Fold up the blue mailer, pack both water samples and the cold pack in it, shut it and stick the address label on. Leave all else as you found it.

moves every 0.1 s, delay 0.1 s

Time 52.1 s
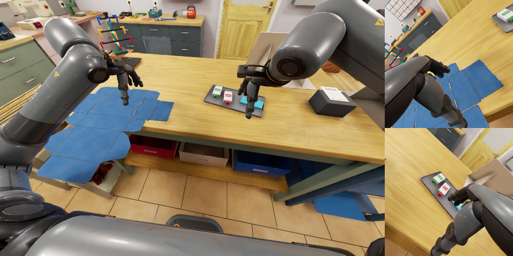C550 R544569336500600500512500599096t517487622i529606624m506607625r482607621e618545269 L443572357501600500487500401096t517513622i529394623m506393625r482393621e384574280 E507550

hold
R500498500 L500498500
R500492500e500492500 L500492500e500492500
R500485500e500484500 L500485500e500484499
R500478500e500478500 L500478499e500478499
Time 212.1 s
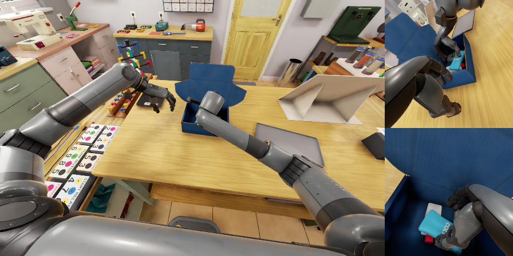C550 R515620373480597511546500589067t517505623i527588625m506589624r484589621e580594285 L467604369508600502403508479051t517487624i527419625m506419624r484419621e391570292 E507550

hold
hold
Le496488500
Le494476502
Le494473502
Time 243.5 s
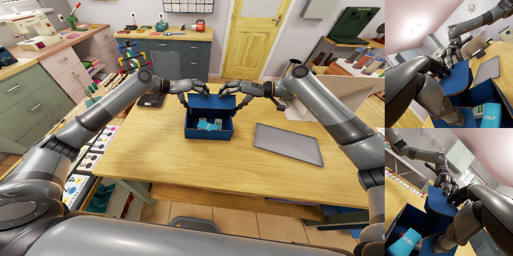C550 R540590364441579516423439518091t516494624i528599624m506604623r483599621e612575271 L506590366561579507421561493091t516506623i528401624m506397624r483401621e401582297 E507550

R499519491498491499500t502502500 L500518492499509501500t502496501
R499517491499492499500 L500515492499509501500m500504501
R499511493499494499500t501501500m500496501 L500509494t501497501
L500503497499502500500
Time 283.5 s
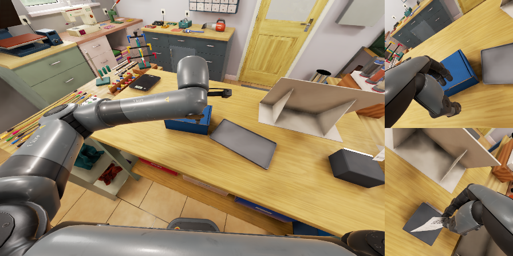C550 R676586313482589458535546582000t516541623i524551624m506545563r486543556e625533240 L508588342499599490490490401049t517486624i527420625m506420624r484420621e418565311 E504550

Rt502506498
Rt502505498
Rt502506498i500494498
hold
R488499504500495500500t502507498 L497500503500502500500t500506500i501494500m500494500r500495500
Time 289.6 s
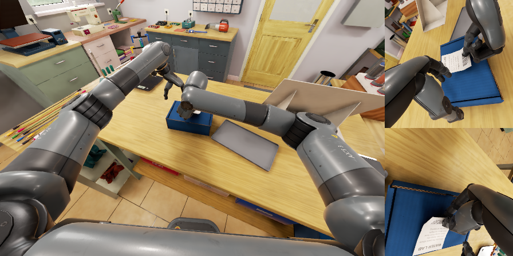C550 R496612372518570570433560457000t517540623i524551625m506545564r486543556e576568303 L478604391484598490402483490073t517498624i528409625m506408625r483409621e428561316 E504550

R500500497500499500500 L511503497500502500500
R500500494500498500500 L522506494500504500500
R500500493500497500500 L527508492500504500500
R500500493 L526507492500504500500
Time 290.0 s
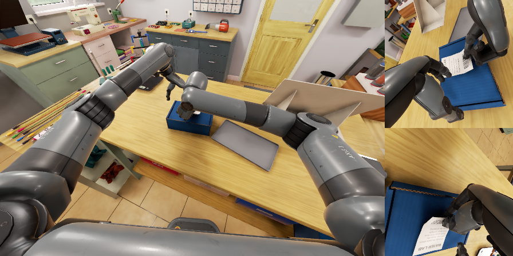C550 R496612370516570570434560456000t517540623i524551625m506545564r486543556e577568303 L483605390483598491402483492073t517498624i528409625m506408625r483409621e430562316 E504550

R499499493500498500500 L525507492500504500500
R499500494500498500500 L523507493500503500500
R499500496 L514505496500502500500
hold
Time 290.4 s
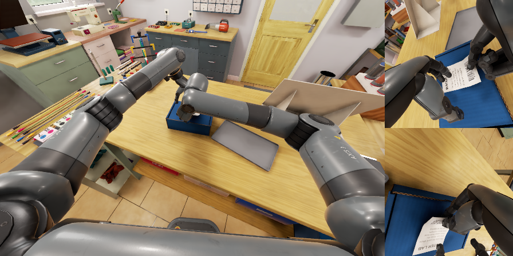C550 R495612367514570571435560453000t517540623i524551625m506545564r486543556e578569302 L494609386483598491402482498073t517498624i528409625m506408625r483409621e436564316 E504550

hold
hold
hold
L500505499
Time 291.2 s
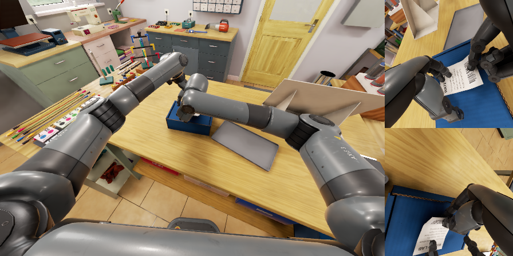C550 R495612367514570570435560453000t517540623i524551625m506545564r486543556e578569302 L495613386483598492402483499073t517498624i528409625m506409624r483409621e436566316 E504550

Re502497501 L499514498e497504500
L498513499
Lm500497502
L497512500m500496502r500498500
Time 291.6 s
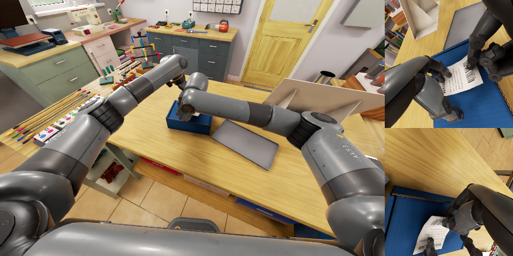C550 R495611368514569571435560454000t517540623i524551625m506545564r486543556e579567304 L495613387485599493401485498071t517498624i528409625m506411623r484410621e435566317 E504550

Lm500495503
Rt502506498i500495498 L497512500498500503500r500497500
Rt501502499i500498499 Lm500494503
Rt500499500i500501500 Lm500493503
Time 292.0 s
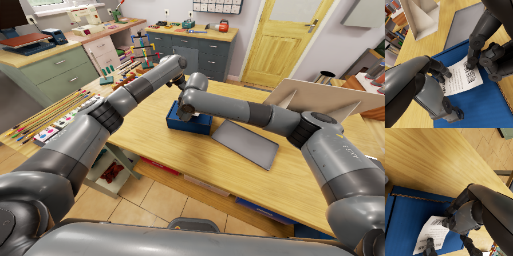C550 R495611368514569571435560454000t517540623i524551625m506545564r486543556e579567304 L496613387486599494401486499071t517498624i528409625m506412623r483409621e434566317 E504550

Rt500498500i500501500 Lm500492503
Rt500498500i500502500 Lm500491503
Rt500497500i500503500 Lm500490503r500501500
Rt501494500i501508500m500500502r500499502
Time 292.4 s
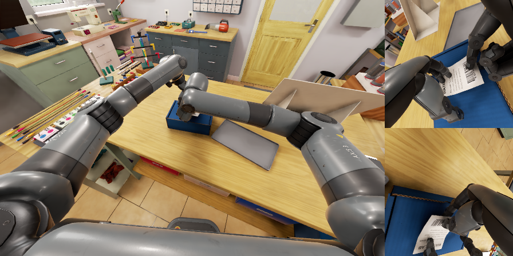C550 R495611368514569571435560453000t517539623i524552625m506545564r486543556e579567304 L495613387486599494401486499071t517498624i528409625m506412624r483407621e434566317 E504550

Rt500492500i501512500m500499505r500499505 Lm500489503
Rt500495500i501512499m500498507r500499505 Lm500488502
Rt500497500i501510499m500499507r500499505 Lm500487502
Rm500500506r500499505 Lm500487502
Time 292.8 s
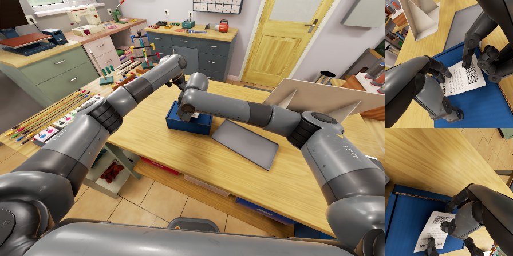C550 R496611368514569571435561454005t517531623i525562624m506543569r487542561e579567303 L495613387486599494401486499071t517498624i528409625m506412624r483408621e434566317 E504550

R498500499i500505500r500499505 Lm500486502
Ri500503501
Ri500502501m500500501 Lm500485502
R498500499i500501501m500500501 Lm500485501
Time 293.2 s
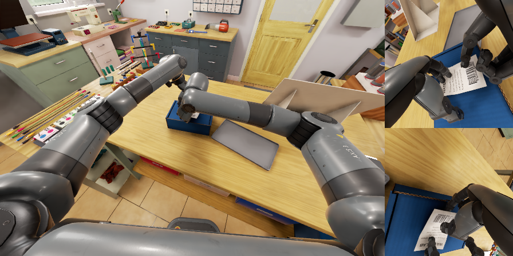C550 R495611368514569571435561454007t517531623i525566624m506544574r487541566e579567304 L495613387486599494401486499071t517498624i528409625m506411625r483408621e434566317 E504550

R497500495i500500501 Lm500484501
R496501490i500500501 Lm500484501
R495501486i500500501
R496500485i500498500 Lm500485501
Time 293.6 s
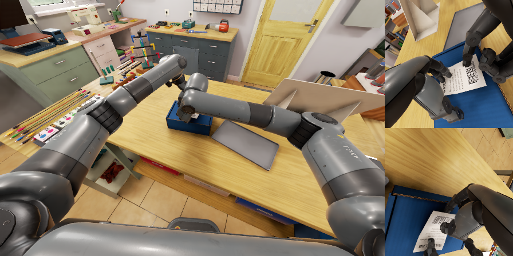C550 R494611365514569571435560453007t517531623i525565625m506544575r487541566e580568303 L495613387486599494401486499073t517498624i528409625m506408624r483408621e434566317 E504550

R497503485500500500500
R496507483501500500500i500497499
R497514484503500498500
R498521488507501497500 Lm500488501
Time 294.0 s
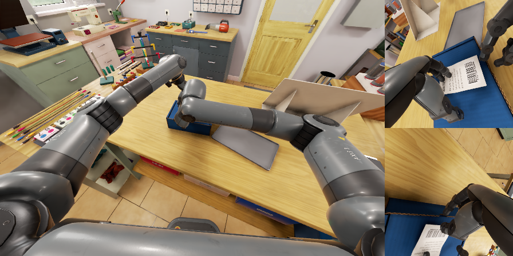C550 R493612358514569571435561454006t517531623i525563625m506544575r487541566e581569302 L495613387486599494401486498074t517498624i528409625m506406624r483408621e434566317 E504550

R499526493510501497500 Lm500489501
R500527497511502496500
R502526502510502496500 Lm500490502
R503523505509501497500
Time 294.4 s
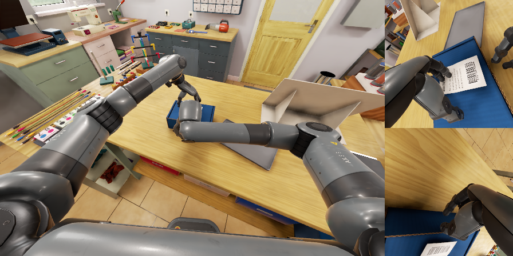C550 R492622353520556581438571466005t517531623i525562625m506544575r487541566e580575300 L495613387486599494401486498074t517498624i528409625m506406624r483408621e434566317 E504550

R502514505505500498500
R501506504502500499500 Lm500490502
Lm500490501
hold
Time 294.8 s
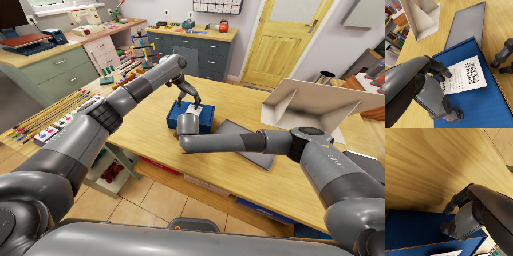C550 R493627355522549584440575472005t517531623i525562625m506544575r487541566e580577300 L495613387486599494401486498073t517498624i528409625m506407625r483408621e434566317 E504550

Lm500491501
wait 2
R501502505
R501503505 Lm500492502
hold
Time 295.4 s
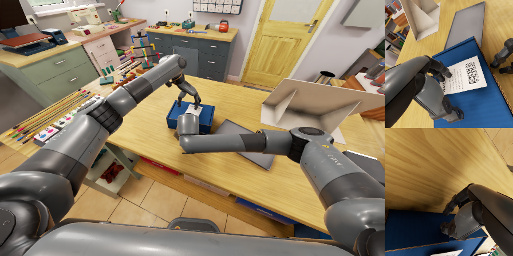C550 R493627355522549584440575472005t517531623i525562625m506544575r487541566e580577300 L495613387486599494401486498073t517498624i528409625m506407625r483408621e434566317 E504550

hold
hold
R502501506 L499511498497497504500
R505501509 L500508494497494504500
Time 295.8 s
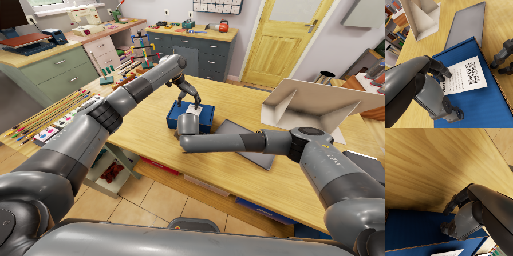C550 R493627355521550584440575471005t517531623i525562625m506544575r487541566e580577300 L495613387486599494401486498073t517498624i528409625m506408625r483408621e433566317 E504550

R504501508 L498508486498494504500m500492501
L494509477498496503500m500495501
Rt499497501 L492509473497497503500m500499501
L491509473497497503500m500502501
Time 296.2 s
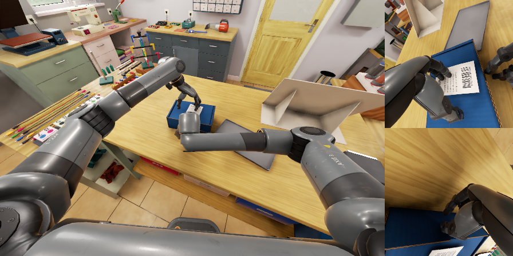C550 R493627356521550584440574471003t517533623i525562625m506544575r487541566e580577299 L494612381486599493402485490077t517498624i528409625m506401625r483408621e425569314 E504550

R502502504t499496501 L491509474497496503500m500505501
L491509473497496503500m500507500
Rt499495502 L491508473497497503500m500508500
Rt499494502 L491507475498497503500m500508500
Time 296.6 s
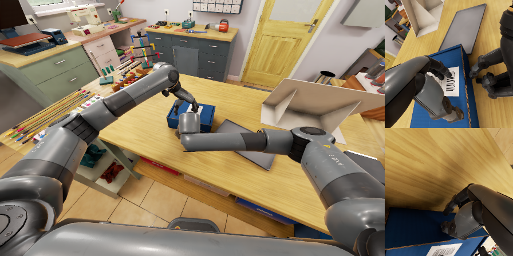C550 R494627356521550584440574471003t517533623i525562625m506544575r487541566e580577299 L491613369486599491402485484076t517498624i528409625m506403625r483408621e412573307 E504550

L494506484498498502500m500506501
Lm500505501e496498498
hold
Rt499495501
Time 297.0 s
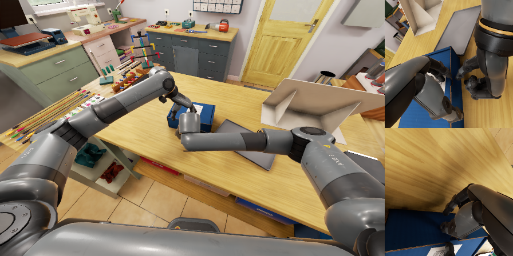C550 R494627356521550584440574471005t517532624i525562625m506544575r487541566e580577299 L489613363486599491403485481073t517498624i528409625m506409625r483408621e408573305 E504550

hold
R501500502500500500500t500494501
L501500504
L507491514
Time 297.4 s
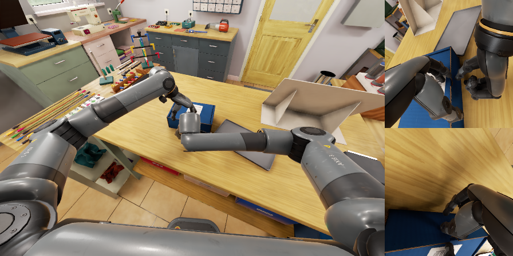C550 R494627356521550584440574471007t517529624i525562625m506544575r487541566e581577299 L490613364486598490403484482072t517498624i528409625m506410625r483408621e409572305 E504550

R501501502t500496500 L514486526m500501500
Rt500499499 L521490536m500498499
Rt500500499 L524498542
Rt500503499 L525501544
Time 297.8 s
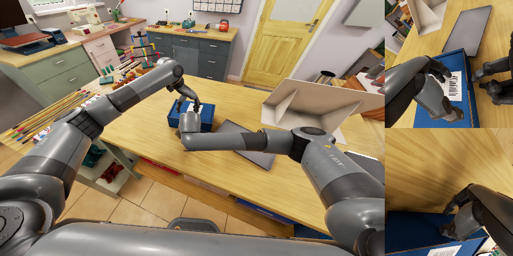C550 R494627357521550584440574471010t517527624i525562625m506544575r487541566e581577298 L498610378485598489403483482072t517498624i528409625m506410625r483408621e425568313 E504550

Rt500504500 L520504535m500499500
L510507517
L501509504
L498510499
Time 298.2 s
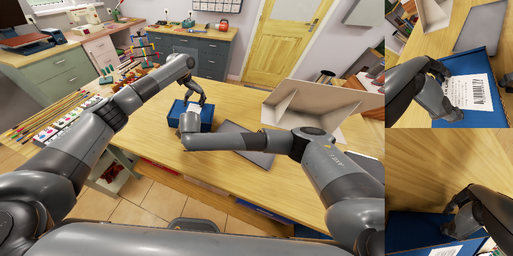C550 R494627357521550584440574471006t517530624i525562625m506544575r487541566e580577298 L503612387484598489403483482073t517498624i528409625m506409624r483408621e438565316 E504550

L497509493
L495508483
L492507474
L490507469e467509490
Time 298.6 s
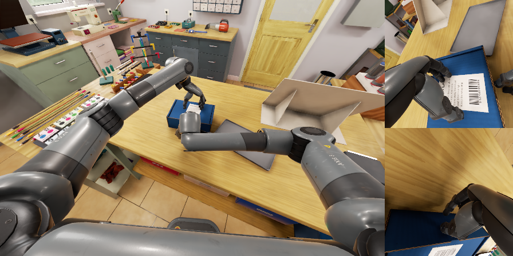C550 R494627357521550584440574471005t517531624i525562625m506544575r487541566e580577299 L502613383486599491403484481072t517498624i528409625m506409624r483408621e433568315 E504550

L490506469m500499502
L491506469
L492506469m500499502
L491506469
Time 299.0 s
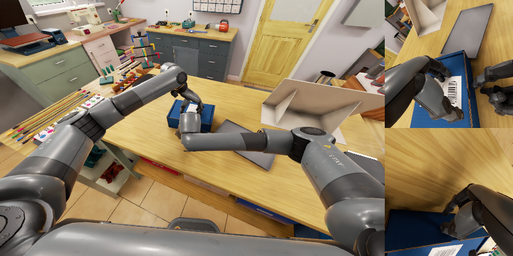C550 R494627357521550584440574471005t517531624i525562625m506544575r487541566e581577299 L498613369486599491403485481073t517498624i528409625m506409624r483408621e417572309 E504550

L491501480m500498501
L492492504
L493487527
L493491542m500501500
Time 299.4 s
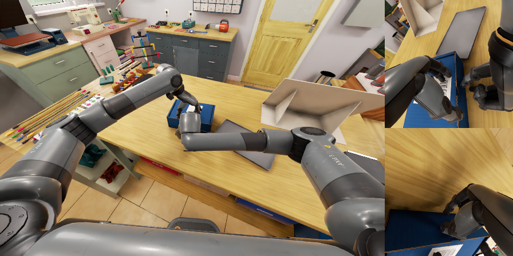C550 R494627357521550584440575471005t517531624i525562625m506544575r487541566e581577299 L495611367485598490403484482074t517498624i528409625m506407625r483408621e414572308 E504550

L491498548m500501499
L489501551
L491503541
L496506520
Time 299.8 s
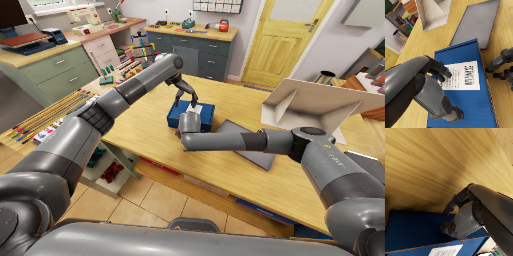C550 R494627357521550584440574471005t517531624i525562625m506544575r487541566e580577298 L491610387485598488403483482073t517498624i528409625m506408625r483408621e428566314 E504550

L499509505
L499510499
L497508494
L494508482m500500501
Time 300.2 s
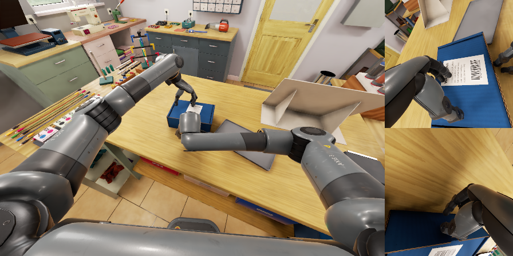C550 R494627357521550584440574471005t517531624i525562625m506544575r487541566e580577299 L491613390485598490403484482073t517498624i528409625m506409624r483408621e432566316 E504550

L492507473
L490507469e466509487
L490507469
L491506469
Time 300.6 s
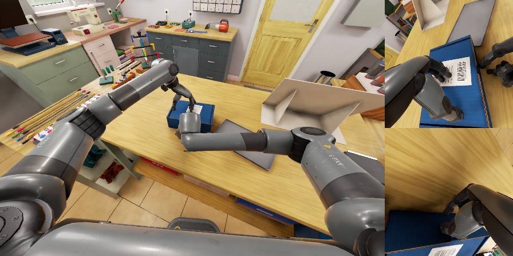C550 R494627357521550584440574471005t517531624i525562625m506544575r487541566e581577299 L488613379486599491403484481073t517498624i528409625m506409624r483408621e417570310 E504550

L492506469m500499502
L491506469
L493501475
Rt500499500 L495491485
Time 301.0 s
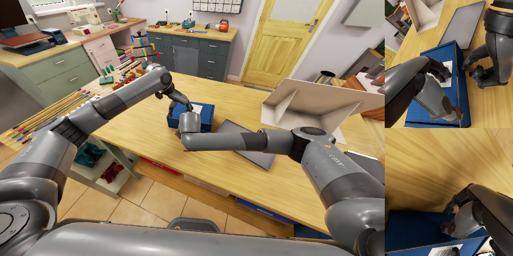C550 R494627357521550584440574471005t517531624i525562625m506544575r487541566e581577299 L484613367486599491403484481073t517498624i528409625m506408625r483408621e407572304 E504550

L498486495
L501489500m500500499
Lm500501499
Rt500499500
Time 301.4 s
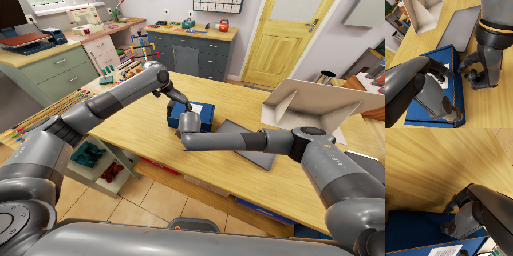C550 R494627357521550584440574471005t517531624i525562625m506544575r487541566e580577298 L484609365485598489403483482073t517498624i528409625m506408625r483408621e407570304 E504550

hold
R506496494t500495500i500505500 L498495500
R518488481t500490500i501511500 L496483502
R531480475t500485500i501516500 L492477505501498499500
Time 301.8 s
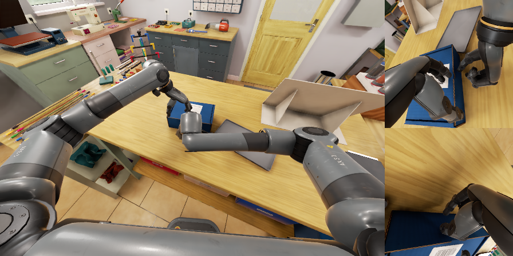C550 R498625353521550584440574471012t517526624i525566625m506544575r487541566e585576296 L483606366485598489403483482073t517498624i528409625m506409625r483408621e407569304 E504550

R540475481t500483500i502517500 L484482508502497497500
R544473490t500482500i502517500 L476490512503496497500
R544473496t500486500i501513500 L471496515503495497500
R542475502 L472498515503495496500
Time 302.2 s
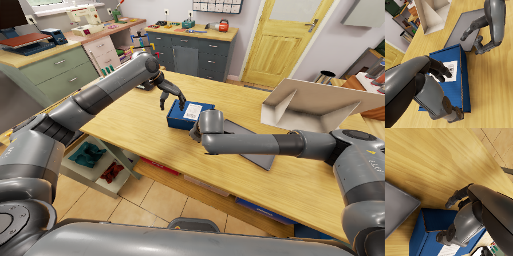C550 R515614348521550584440574471043t517506624i527587625m506544575r487541566e602568288 L474601371489599492404488476073t517498624i528409625m506409625r483408621e402567302 E504550

R542475511 L473498515503495496500
R541476520 L473498514503496497500e489496492
R539478527 L473497515504495497500
R537479530 L472498515504495496500
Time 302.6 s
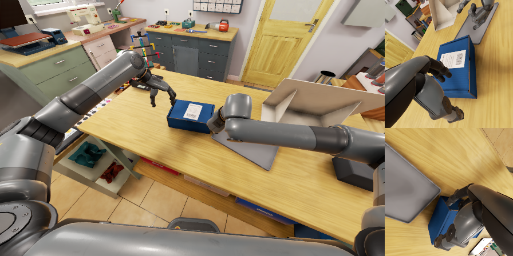C550 R533604355521550584440574471048t517502624i528590625m506544575r487541566e612558279 L463599378496600497405495468073t517498624i528409625m506409625r483408621e397566298 E504550

R536479531499500500500 L472498515503495496500
R529483525 L477498512502496497500
R515491513 L489499506
hold
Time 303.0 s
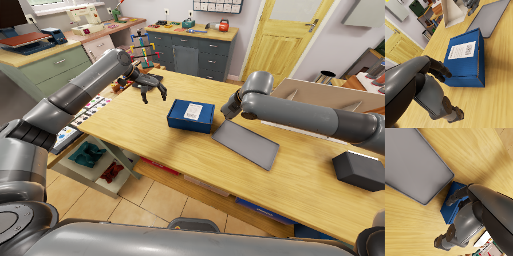C550 R545597365521550584440574470048t517502624i528590625m506544575r487541566e615552276 L454599383501600500407500463073t517498624i528409625m506409625r483408621e395566296 E504550

hold
R500500499
hold
hold
R500500498
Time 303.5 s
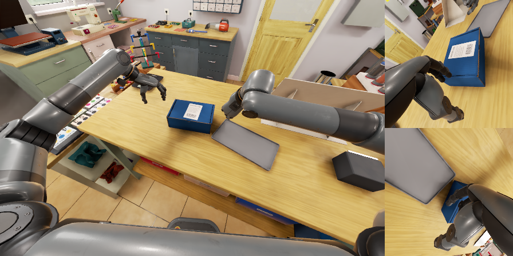C550 R545597365521550584440574471048t517502624i528590625m506544575r487541566e615552276 L454599383500600500407500463073t517498624i528409625m506409625r483408621e395566296 E504550

R500500497
R500499498
hold
hold
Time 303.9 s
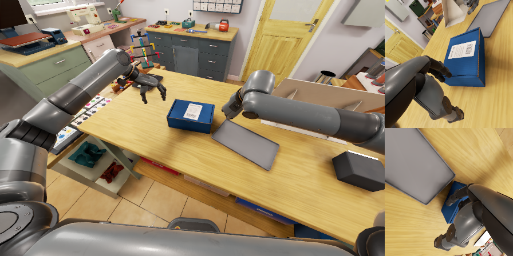C550 R545597364521550584440574471048t517502624i528590625m506544575r487541566e615552276 L454599383500600500407500463073t517498624i528409625m506409625r483408621e395566296 E504550

hold
hold
hold
hold
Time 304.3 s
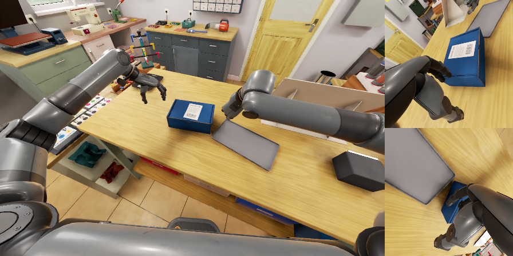C550 R545597364521550584440574471048t517502624i528590625m506544575r487541566e615552276 L454599383500600500407500463073t517498624i528409625m506409625r483408621e395566296 E504550

hold
hold
hold
hold
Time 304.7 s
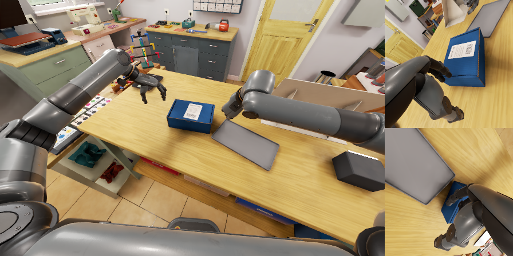C550 R545597364521550584440574471048t517502624i528590625m506544575r487541566e615552276 L454599383500600500407500463073t517498624i528409625m506409625r483408621e395566296 E504550

done
